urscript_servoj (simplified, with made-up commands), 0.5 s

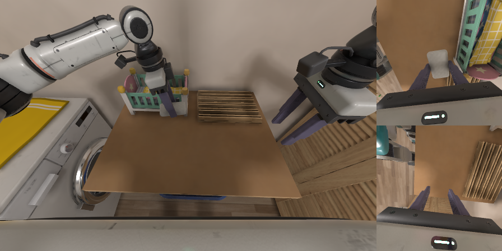R joints 108 66 -86 127 -75 100 -26, 351 -265 180, 5 0 -100, 100 -3 5, 60. L joints 88 27 -78 90 93 -90 -20, 493 59 131, 2 -21 -98, 99 11 0, 59. Torso joints 391. Base. Head 0 52. Camera 145 0 465, 62 0 -79, 0 -100 0
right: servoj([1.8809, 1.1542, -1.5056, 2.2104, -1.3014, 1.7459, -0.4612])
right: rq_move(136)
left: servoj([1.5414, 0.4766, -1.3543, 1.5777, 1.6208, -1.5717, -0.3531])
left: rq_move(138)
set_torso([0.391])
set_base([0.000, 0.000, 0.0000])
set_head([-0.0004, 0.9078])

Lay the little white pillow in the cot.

left: servoj([1.5924, 0.5646, -1.3223, 1.6169, 1.6296, -1.6218, -0.1216])
left: rq_move(156)
